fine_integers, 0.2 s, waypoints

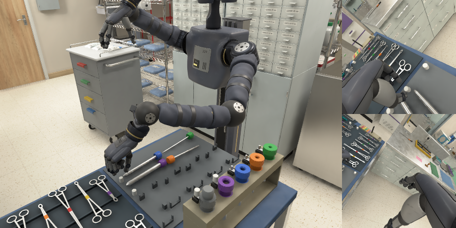R 540 6 394, 0 0 -100, 100 0 0, 96, tips 15 -12 123, 21 106 124, 4 106 125, -13 107 122, -28 104 102. L 716 297 54, 0 0 -100, -98 22 0, 12, tips 15 -27 124, 15 -65 126, 7 -44 74, -10 -40 66, -21 -39 59. Base. Camera 924 926 590, -49 -74 -46, -83 56 -3
54029,553,39350,-22214,-22207,6,9600,1494,-1205,12306,2111,10565,12424,395,10632,12533,-1255,10668,12163,-2815,10436,10223,71590,29681,5351,19622,-24525,44,1198,1503,-2748,12434,1507,-6536,12584,653,-4354,7390,-977,-4035,6619,-2131,-3877,5939,0,0,0

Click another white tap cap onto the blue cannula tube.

54042,573,39339,-22214,-22209,9,9600,1492,-1200,12307,2112,10562,12425,393,10631,12533,-1256,10666,12164,-2816,10434,10224,71608,29692,3226,19616,-24529,58,1224,1523,-2758,12434,1494,-6568,12585,646,-4346,7324,-992,-4043,6529,-2058,-3892,5905,1,0,-2
